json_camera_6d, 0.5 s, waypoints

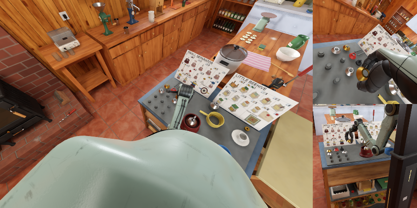R 181 -57 820, 0 51 86, 34 -81 48, 51, tips 20 21 149, 30 91 150, 8 90 150, -14 51 68. Base. Camera 852, 0 -52 -85
{"arm": {"position": [0.181, -0.057, 0.820], "rotation": [-0.940, -0.292, 0.177, 0.342, -0.808, 0.479], "gripper": 0.051, "thumb": [0.020, 0.021, 0.149], "index": [0.030, 0.091, 0.150], "middle": [0.008, 0.090, 0.150], "ring": [-0.014, 0.051, 0.068]}, "base": [0.000, 0.000, 0.000]}

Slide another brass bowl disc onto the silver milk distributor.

{"arm": {"position": [0.241, 0.027, 0.751], "rotation": [-0.858, -0.437, 0.271, 0.514, -0.731, 0.448], "gripper": 0.036, "thumb": [0.020, 0.030, 0.148], "index": [0.031, 0.087, 0.150], "middle": [0.008, 0.086, 0.149], "ring": [-0.014, 0.052, 0.067]}, "base": [0.000, 0.000, 0.000]}
